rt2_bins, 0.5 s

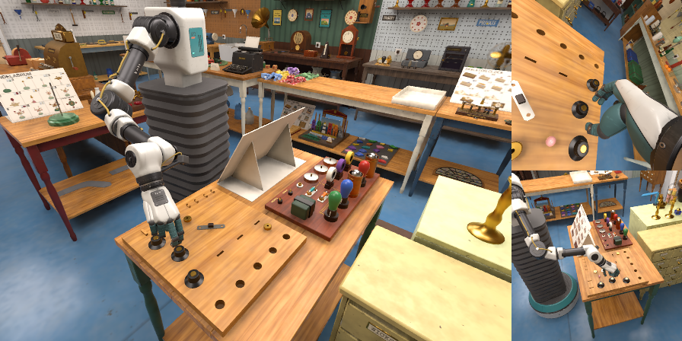R 418 -606 74, -3 -3 -100, 90 -43 -2, 47, tips 15 16 125, 24 77 126, 7 78 125, -10 40 66, -21 39 60. Base. Camera 864 -962 597, -40 76 -51, 88 47 1

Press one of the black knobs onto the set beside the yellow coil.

0 139 129 126 134 122 79 132 128 128 128 128 128 128 128 128 128 128 128 128 128 128 128 128 128 128
